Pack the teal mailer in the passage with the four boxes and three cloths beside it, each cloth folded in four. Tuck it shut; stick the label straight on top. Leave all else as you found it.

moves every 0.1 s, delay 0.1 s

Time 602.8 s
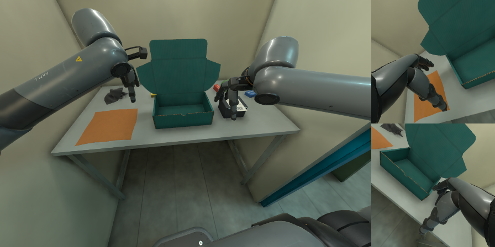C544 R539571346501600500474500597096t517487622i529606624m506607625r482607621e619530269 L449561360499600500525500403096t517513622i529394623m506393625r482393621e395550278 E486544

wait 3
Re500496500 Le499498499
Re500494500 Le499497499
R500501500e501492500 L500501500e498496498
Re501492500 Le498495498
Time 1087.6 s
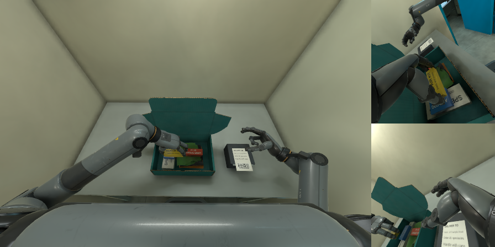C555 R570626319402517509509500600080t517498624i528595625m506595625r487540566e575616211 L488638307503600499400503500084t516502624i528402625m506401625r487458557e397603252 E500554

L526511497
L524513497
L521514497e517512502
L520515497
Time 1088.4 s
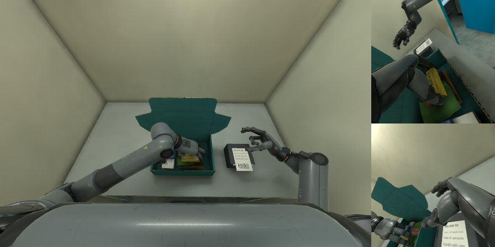C555 R570626319402517509509500600080t517498624i528595625m506595625r487540566e575616211 L506647305504600500400504501084t516502624i528402625m506401625r487458557e409611256 E500554

hold
L499506502
L498512503
L498515504
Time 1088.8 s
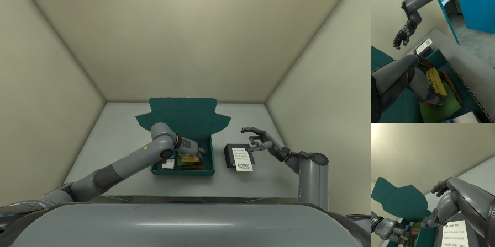C555 R570626319402517509509500600080t517498624i528595625m506595625r487540566e575616211 L506648305504600500400504500084t516502624i528402625m506401625r487458557e409611256 E500554

L498514503
L499512502
L500509501
L500508501
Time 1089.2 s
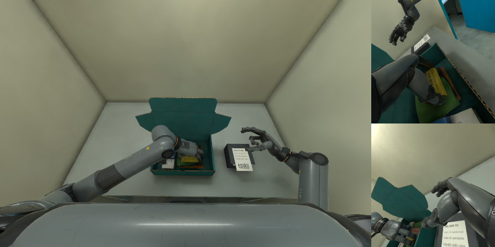C555 R570626319402517509509500600080t517498624i528595625m506595625r487540566e575616211 L506654306504600500400504501084t516502624i528402625m506401625r487458557e409611255 E500554

L500507501
hold
hold
hold
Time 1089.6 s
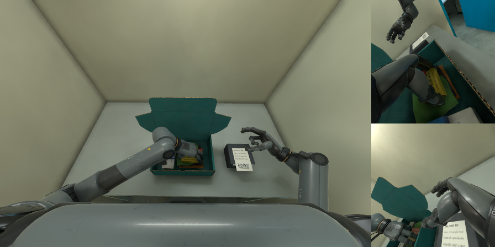C555 R570626319402517509509500600080t517498624i528595625m506595625r487540566e575616211 L505657307504600500400504501084t516502624i528402625m506401625r487458557e410612255 E500554

hold
L500502500
L500504500
L500505500
L500504500
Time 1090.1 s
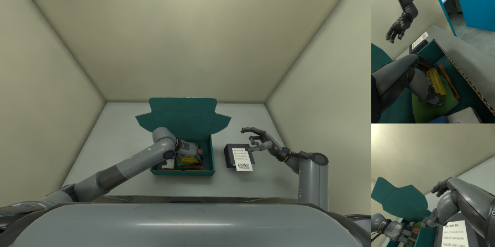C555 R570626319402517509509500600080t517498624i528595625m506595625r487540566e575616211 L505658307504600500400504501084t516502624i528402625m506401625r487458557e410612255 E500554

hold
L500501500
Li500511501m499510500r500499499
hold
